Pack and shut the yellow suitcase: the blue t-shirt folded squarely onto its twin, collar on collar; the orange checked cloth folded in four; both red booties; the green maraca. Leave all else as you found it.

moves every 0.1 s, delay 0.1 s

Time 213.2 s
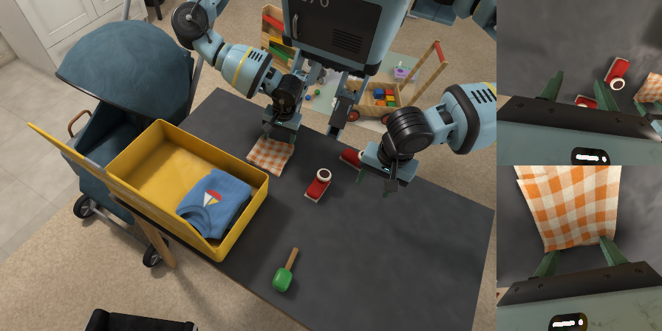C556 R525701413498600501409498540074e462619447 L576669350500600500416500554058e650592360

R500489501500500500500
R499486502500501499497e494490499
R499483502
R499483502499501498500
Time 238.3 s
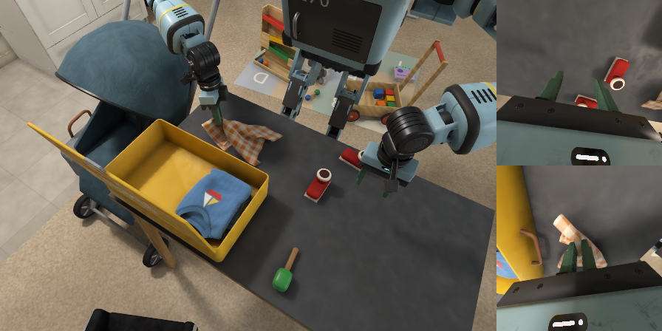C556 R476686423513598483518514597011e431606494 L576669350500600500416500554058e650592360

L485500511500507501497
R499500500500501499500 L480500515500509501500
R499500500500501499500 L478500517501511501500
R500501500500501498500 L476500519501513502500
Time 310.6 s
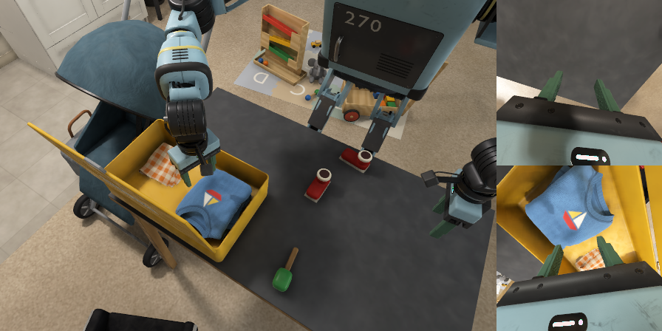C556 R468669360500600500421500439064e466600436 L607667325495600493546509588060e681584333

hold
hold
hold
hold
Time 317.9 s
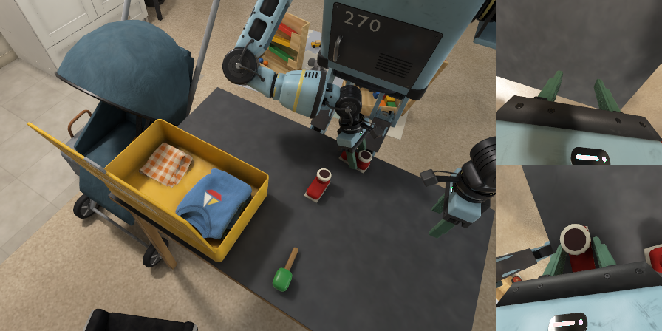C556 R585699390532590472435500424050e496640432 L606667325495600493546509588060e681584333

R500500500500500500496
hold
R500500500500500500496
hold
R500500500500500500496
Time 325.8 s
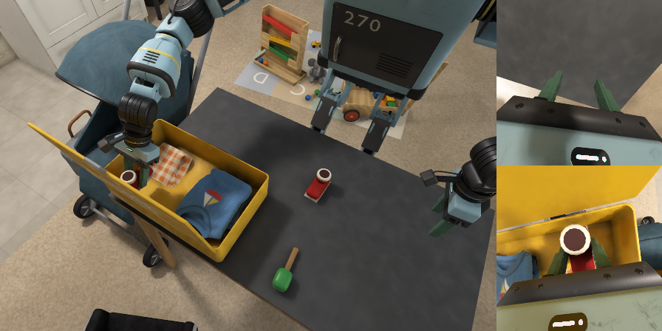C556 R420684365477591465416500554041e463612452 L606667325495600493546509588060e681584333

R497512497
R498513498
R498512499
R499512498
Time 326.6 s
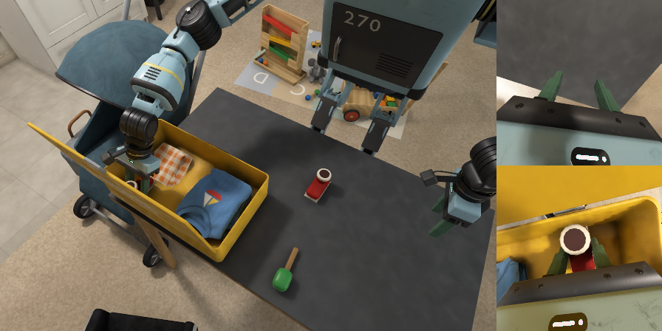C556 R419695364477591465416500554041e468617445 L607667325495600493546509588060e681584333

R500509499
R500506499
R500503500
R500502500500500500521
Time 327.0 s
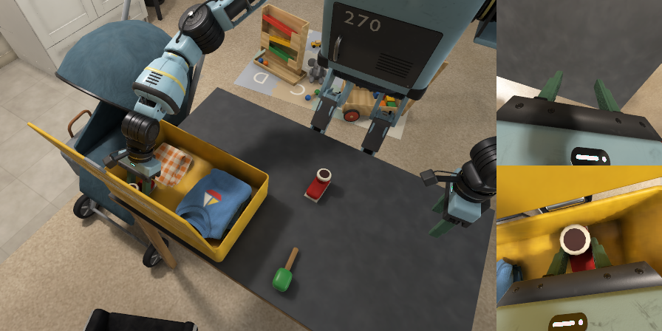C556 R419698363477591465416500554041e469619443 L607667325495600493546509588060e681584333

hold
hold
R500500500
hold
hold
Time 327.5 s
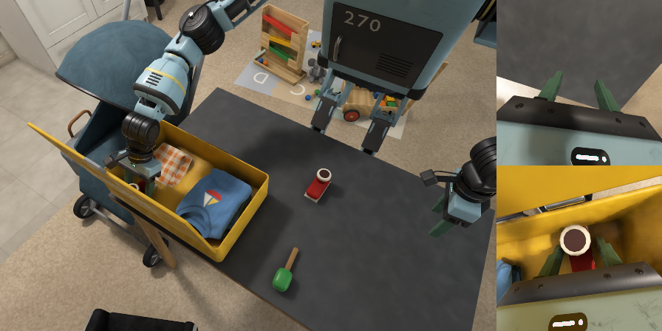C556 R419698363477591465416500554062e470619443 L607667325495600493546509588060e681584333

R500497501
R501494502
R501493502
R501493503
R502492503e493493509
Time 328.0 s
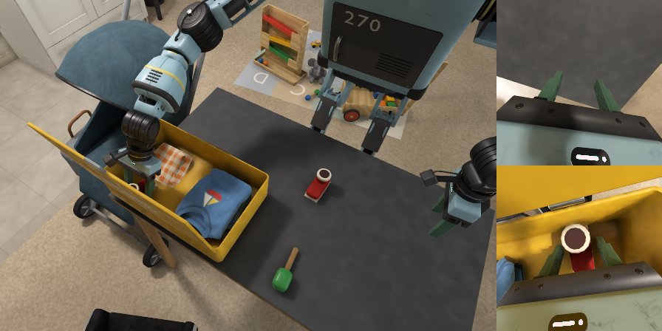C556 R419696364477591465416500554062e468618445 L606667325495600493546509588060e681584333

R502491503
R502491504
R503491504
R503490504
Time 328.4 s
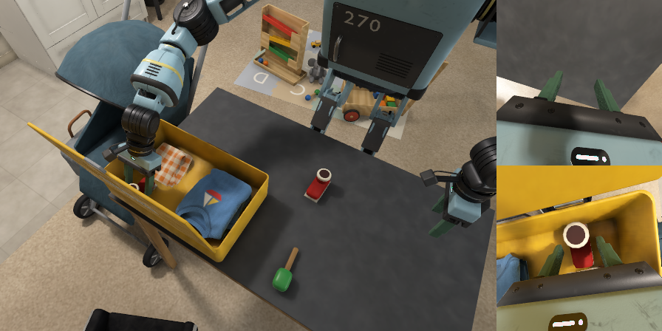C556 R420692365477591465416500554062e465616449 L607667325495600493546509588060e681584333

R503489504
R503489505
R503489505
R503488506
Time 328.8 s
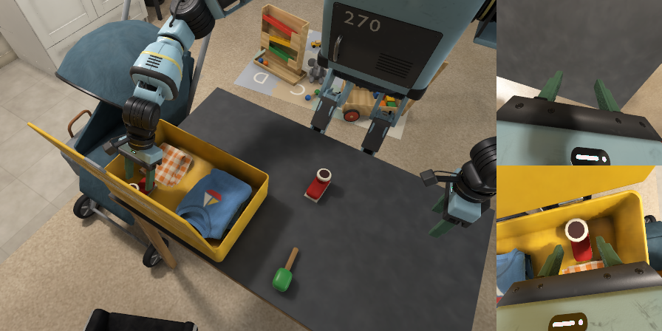C556 R421688367477591465416500554062e463614454 L606667325495600493546509588060e681584333

R504487506
R505485505
R507484505
R509482504
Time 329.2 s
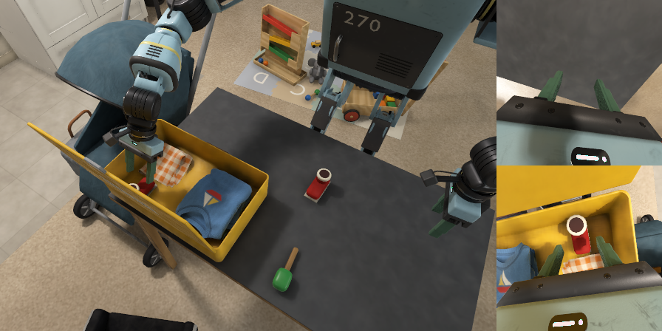C556 R423682370477591465416500554062e461611459 L606667325495600493546509588060e681584333

R510481504500500500503
R512481504
R515482503
R516484503e496490508
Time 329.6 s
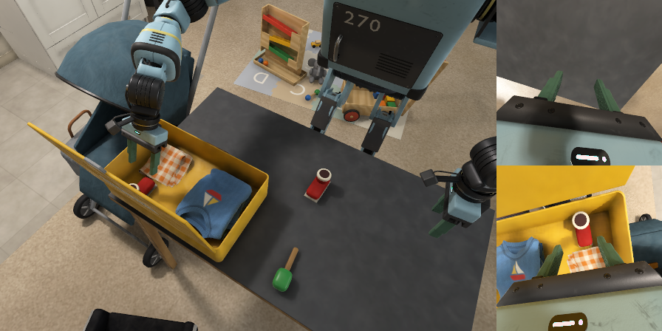C556 R428674371477591464416500554065e459608464 L606667325495600493546509588060e681584333

R517487503
R519491504
R521495504
R524497504
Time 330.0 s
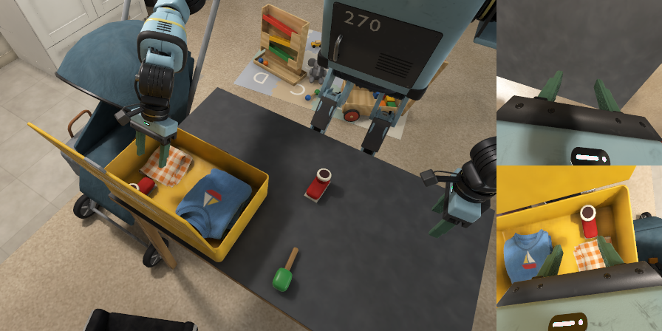C556 R435668373477591464416500554065e457605467 L607667325495600493546509588060e681584333

R528499503500501499500
R534500502
R538499502
R542499501500501500500
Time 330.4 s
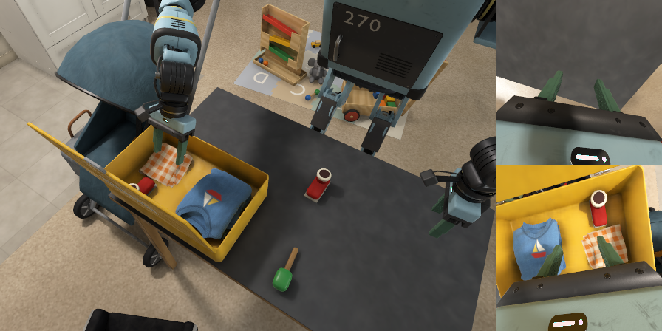C556 R447667374477591465416500555065e457605469 L606667325495600493546509588060e681584333

R546500500500501500503
R550500500e503505489
R551499500e504506485
R552499499500501500500e506509481
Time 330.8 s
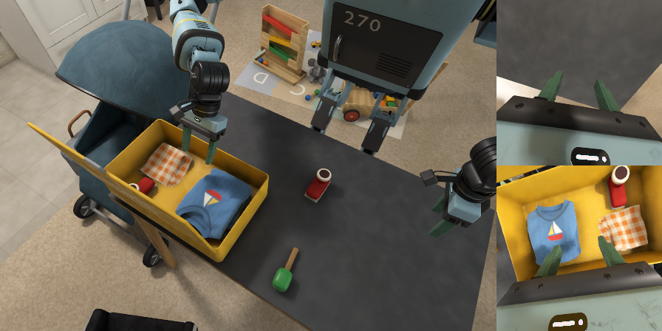C556 R467667374477591465417500556068e458608467 L606667325495600493546509588060e681584333

R553501499e508512477
R553499498
R552499499500501500500
R551499499
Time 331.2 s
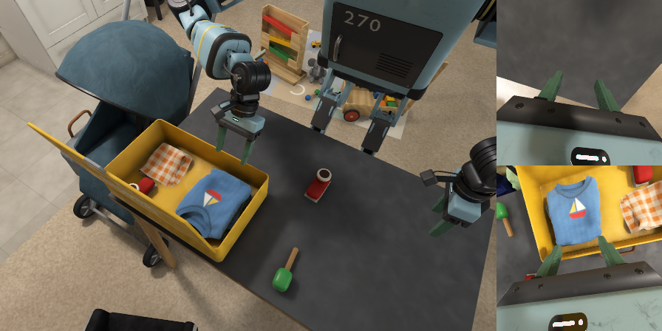C556 R490666373476591465418500557068e462613457 L607667325495600493546509588060e681584333

R549500499
R547500499e518512470
R544500499500501500500e519510470
R540500499e520510473
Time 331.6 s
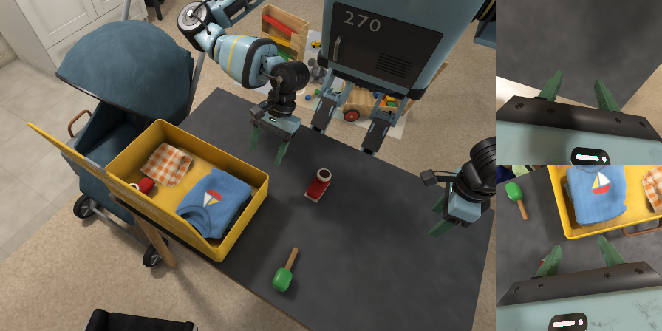C556 R512666372476591465418500557068e469619444 L606667325495600493546509588060e681584333

R536500500e520510477
R532500500500501499500e519509480
R528500500
R524501500
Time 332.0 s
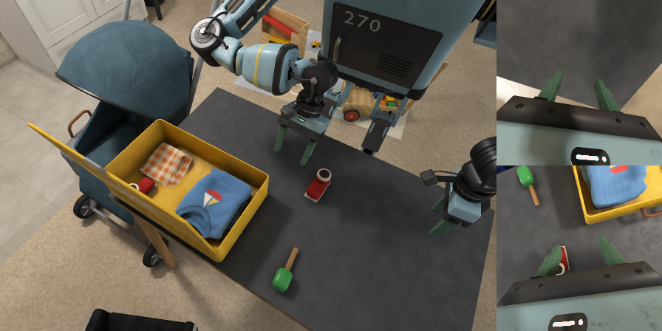C556 R528666372475591466419500559068e477623434 L606667325495600493546509588060e681584333

R522504501
R520506501
R519508501
R518509500
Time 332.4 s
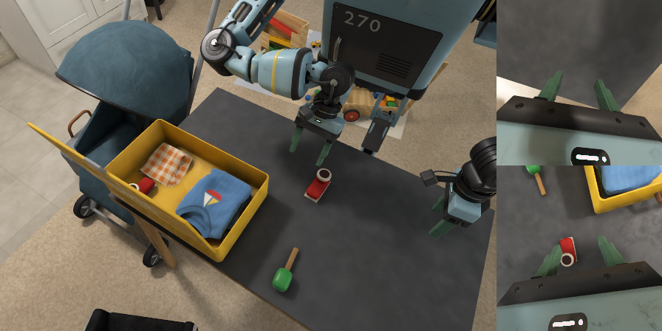C556 R538668372476591466419500559068e484627428 L606667325495600493546509588060e681584333

R517510501
R515512501
R514512500
R513512501e510504496
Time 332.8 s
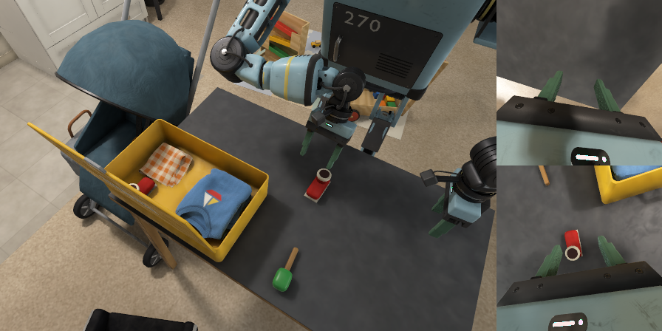C556 R545672372475591466419500559068e490631426 L607667325495600493546509588060e681584333

R511512501
R510512500
R510512501
R509510500
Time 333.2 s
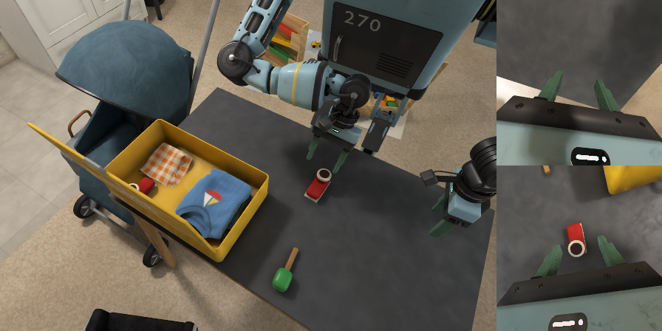C556 R550677372475591466419500559068e494633424 L606667325495600493546509588060e681584333

R508510500
R507510501
R505508501
R503505500
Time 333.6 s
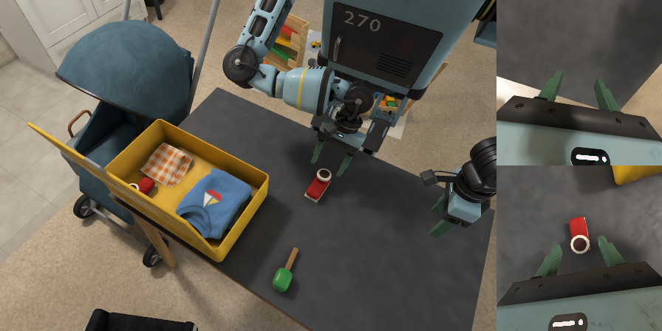C556 R554682373475591466419500559068e498635424 L607667325495600493546509588060e681584333

R501502500
hold
hold
R499503499
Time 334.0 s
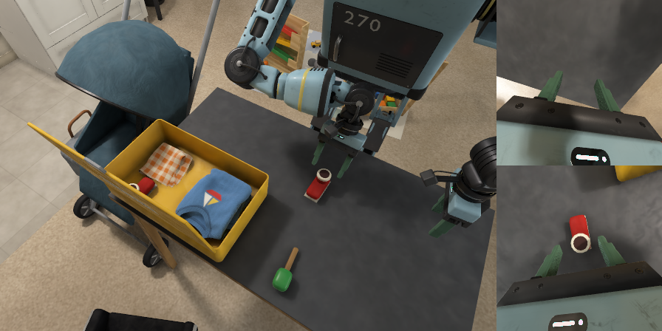C556 R554683373475591466419500559068e498636424 L606667325495600493546509588060e681584333

R498507498
R497511498
R496513497
R496514496e499500501
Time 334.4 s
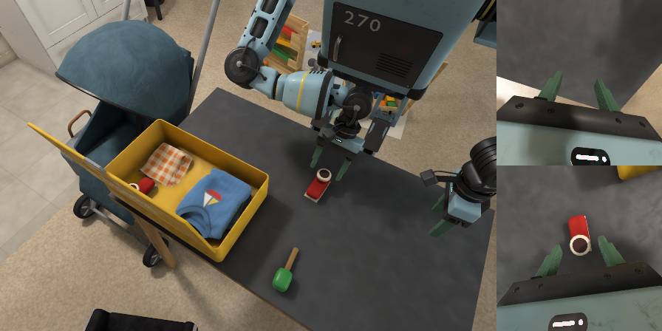C556 R553687372476591466419500559068e498637425 L606667325495600493546509588060e681584333

R496515496
R496515495
R496515495
R496513495
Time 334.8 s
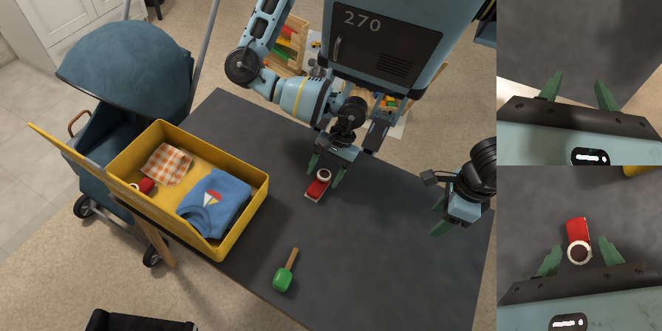C556 R552693370475591466419500559068e498638426 L607667325495600493546509588060e681584333

R497512495
R497511496
R498508497
R499504498
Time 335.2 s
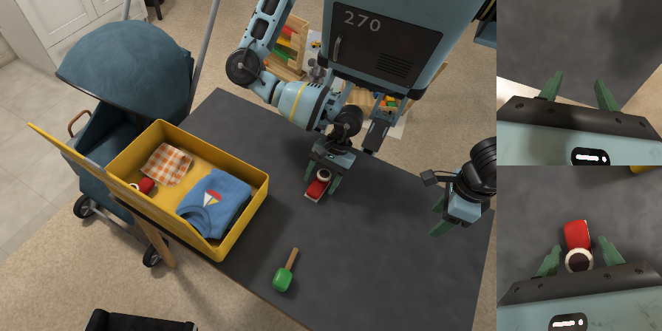C556 R550698368475591466419500559068e499639427 L607667325495600493546509588060e681584333

R500501499
hold
R500500500500500500496
hold
R500500500500500500496
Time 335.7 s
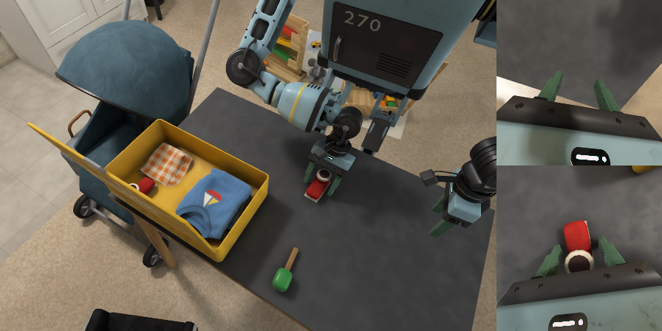C556 R550699368476591466419500559065e499639427 L606667325495600493546509588060e681584333

hold
R500500500500500500496
hold
R500500500500500500496
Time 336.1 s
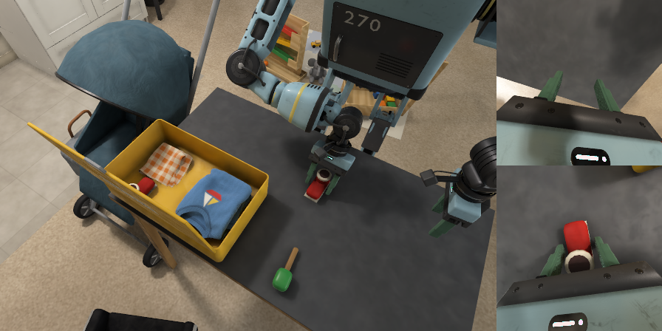C556 R550699367476591466419501559057e499639427 L606667325495600493546509588060e681584333

hold
R500500500500500500496
hold
R500500500500500500496
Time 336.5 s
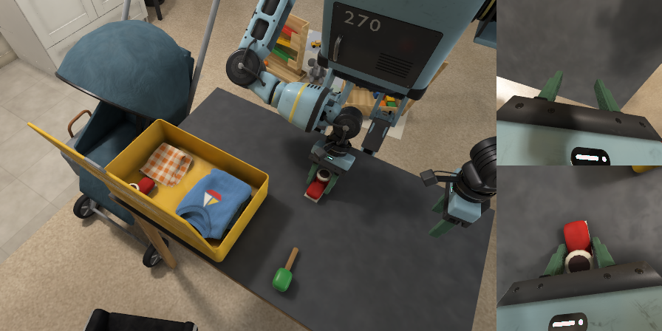C556 R550699367476591466419501559049e499639427 L606667325495600493546509588060e681584333

hold
R500500500500500500496
hold
R500500500500500500496
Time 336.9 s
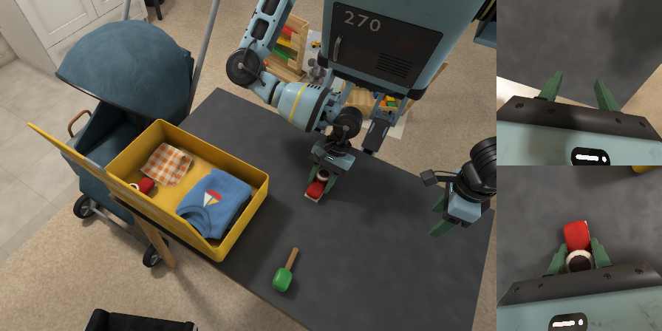C556 R550699367476591466419501559042e499639427 L606667325495600493546509588060e681584333

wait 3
R500494501
R501487502
R501483502e496493495
R501482502
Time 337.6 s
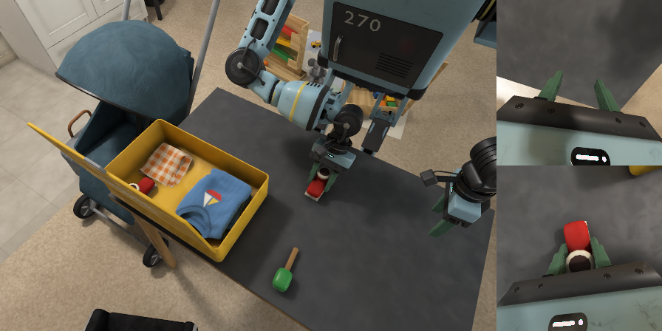C556 R550696368476591466419501559042e498638427 L606667325495600493546509588060e681584333

R500482502
R500481502
R499481502
R499481502
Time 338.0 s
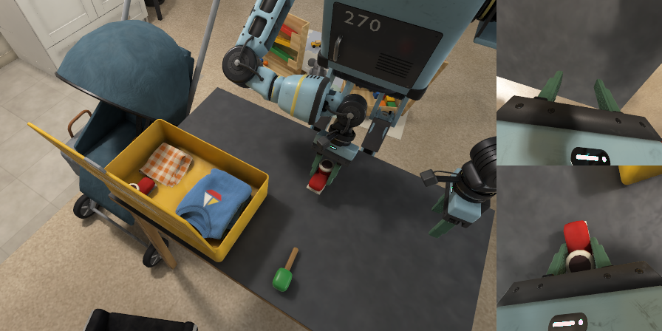C556 R550688369476591466419501559042e497636425 L606667325495600493546509588060e681584333

R499481502
R499482501e497492494
R498483501
R497484502
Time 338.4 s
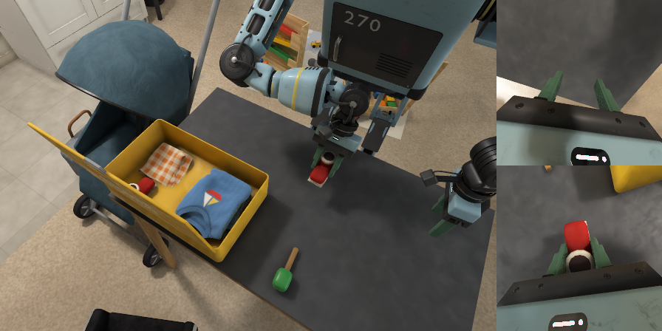C556 R550680370476591466419501559042e495633424 L607667325495600493546509588060e681584333

R494485501
R490486500
R485486499
R482486499
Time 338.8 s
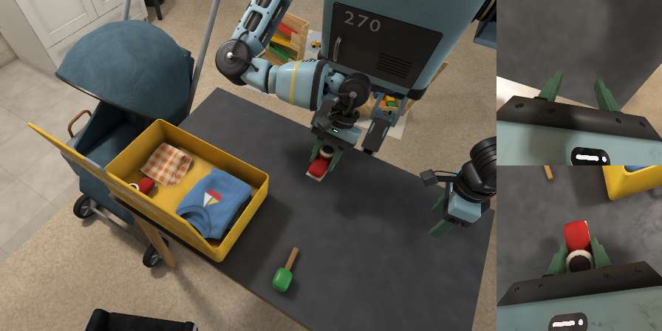C556 R547673370476591466419501559042e492631424 L607667325495600493546509588060e681584333

R477486499
R473487498
R470489497e479486510
R469491496500500501500e479485512
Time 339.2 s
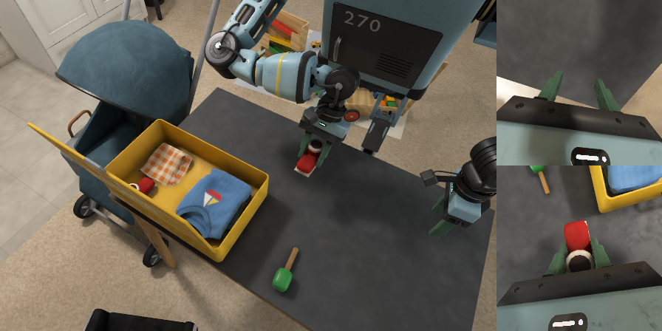C556 R538667370476591466419501559042e485627427 L607667325495600493546509588060e681584333

R467494496e480488515
R467496497e480490517
R465498497e480490519
R462499497500499500500
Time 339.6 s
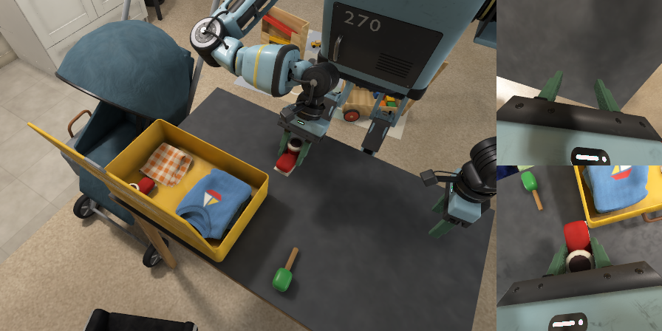C556 R523664368475591466419500559042e476621434 L607667325495600493546509588060e681584333

R457500496
R453501496500499500500
R450500496500499500500
R448500496500499500500
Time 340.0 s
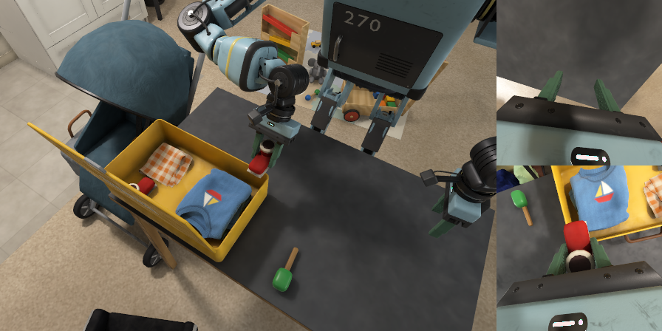C556 R505664367476591466418500558042e468617444 L606667325495600493546509588060e681584333

R447501496500499500500e486486523
R447501495e488486520
R449501495500499500500
R451500495
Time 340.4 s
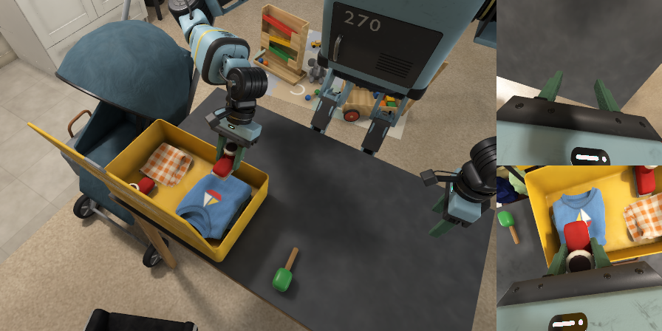C556 R482665366476591465418500557042e462611454 L606667325495600493546509588060e681584333

R454500495500499501500
R458500495
R463501494500499500500
R467501494
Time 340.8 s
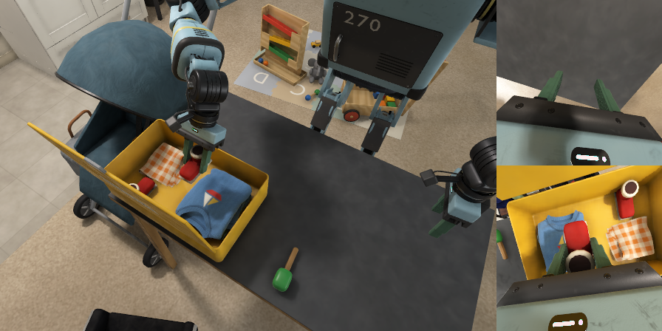C556 R462665364477591465417500555042e460608458 L606667325495600493546509588060e681584333

R474501494500499500500
R479501494
R482504495
R485506495
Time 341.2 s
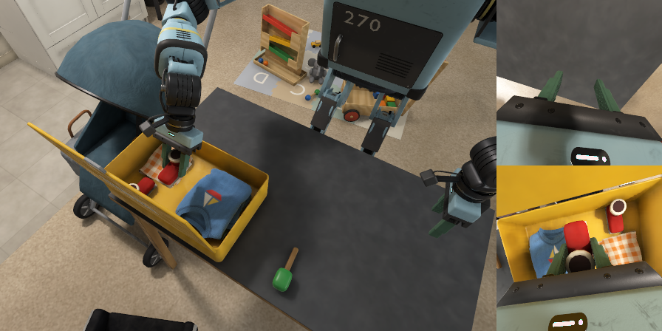C556 R450665361478591465416500554042e460608457 L606667325495600493546509588060e681584333

R487509495
R488511495e501500494
R489513496
R490513496
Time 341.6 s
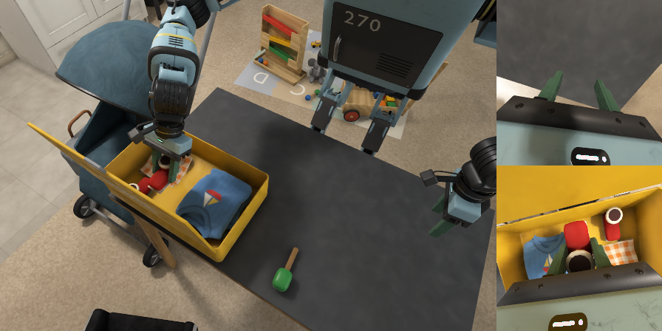C556 R444669359478591465416500554042e461608455 L606667325495600493546509588060e681584333

R492513497
R493513497
R494513497
R496512497
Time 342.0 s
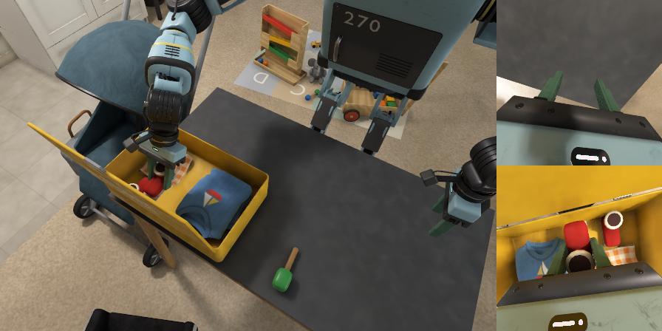C556 R440675358478591465416500554042e462610452 L606667325495600493546509588060e681584333

R497511497
R497510498
R499506499
R500502499
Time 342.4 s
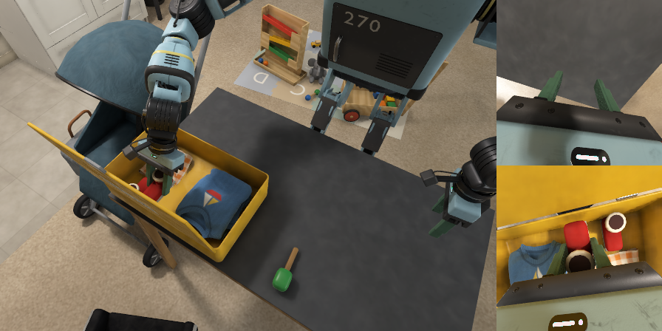C556 R438680356478591465416500554042e464613450 L607667325495600493546509588060e681584333

hold
hold
R499502500
R498505499
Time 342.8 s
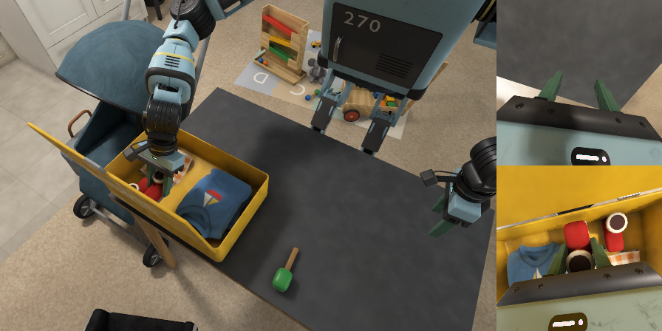C556 R438681356477591465416500554042e464613449 L607667325495600493546509588060e681584333

R498508498
R498508497
R498509497
R499511498
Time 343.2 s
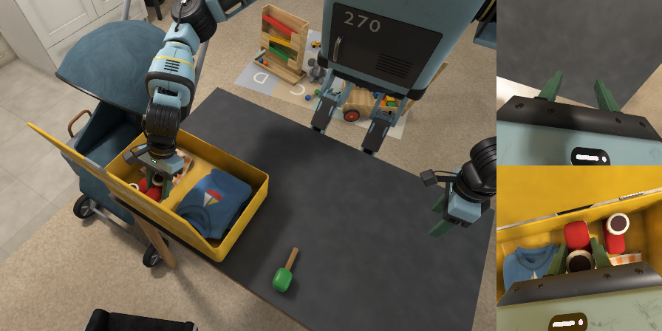C556 R437683355478591465416500554042e465614448 L606667325495600493546509588060e681584333

R499512499
R499512499
R500512499
R499513499
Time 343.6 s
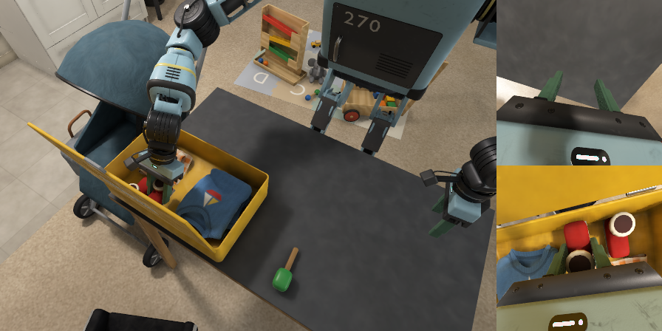C556 R437688355478591465416500554042e467616446 L606667325495600493546509588060e681584333

R499512499
R500512499
R500511499
R500510499
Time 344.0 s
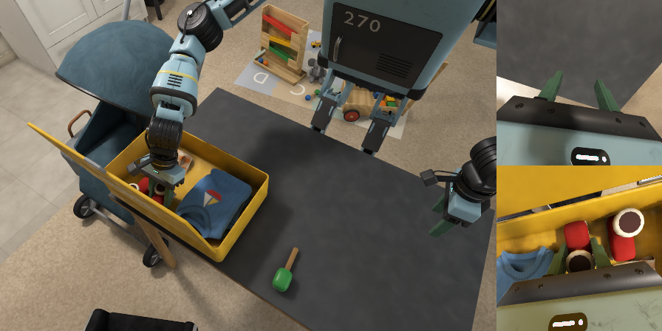C556 R437694355477591465416500554042e469619444 L607667325495600493546509588060e681584333

R500509499
R500508499
hold
R499501499500499500515
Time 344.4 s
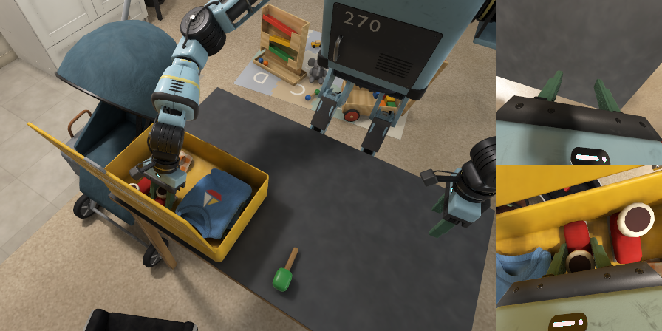C556 R437698355477591465416500554042e470621443 L607667325495600493546509588060e681584333

hold
hold
hold
R500500501
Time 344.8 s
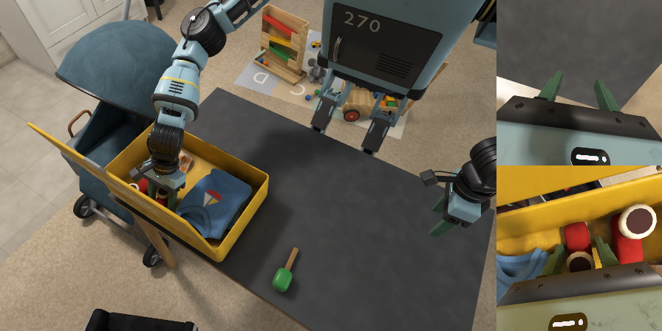C556 R436698354478591465416500554057e471621442 L606667325495600493546509588060e681584333

hold
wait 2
R501497501
R502495503
R502493503
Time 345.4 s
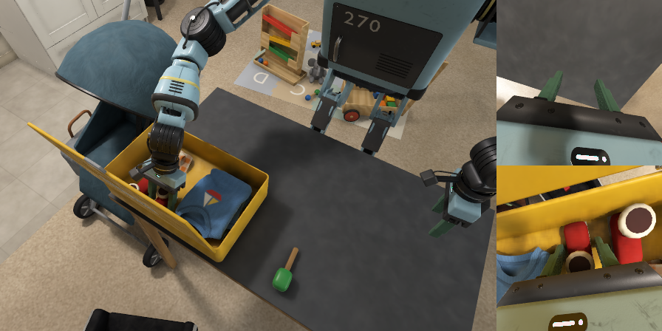C556 R437698355478591465416500554057e470621443 L606667325495600493546509588060e681584333

R502493503
R502491504e494493507
R502491504e494492508
R503490504
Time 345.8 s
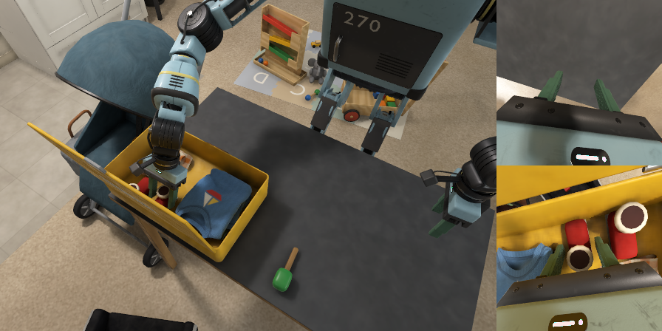C556 R437694356477591465416500554057e468619446 L607667325495600493546509588060e681584333

R503490504
R502489504
R502489505
R503488505
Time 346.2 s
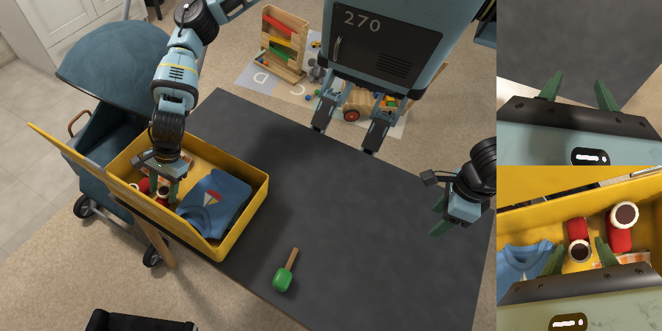C556 R439690358478591465416500554057e466617449 L607667325495600493546509588060e681584333

R503487504
R503487505
R504487504500500500497
R504485504
